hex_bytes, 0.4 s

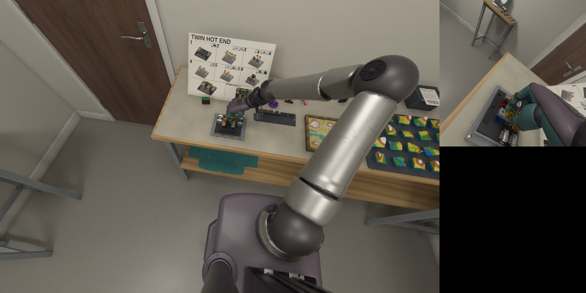R 66 704 510, -3 100 1, -98 -4 21, 0, tips 5 37 125, 24 54 126, 6 44 74, -10 41 66, -21 39 59. Base. Camera 791, 0 88 47, 100 0 0

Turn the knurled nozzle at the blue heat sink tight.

800800800800800800FFF83F7E77F07C38257F8800800800800800800800800800800800800
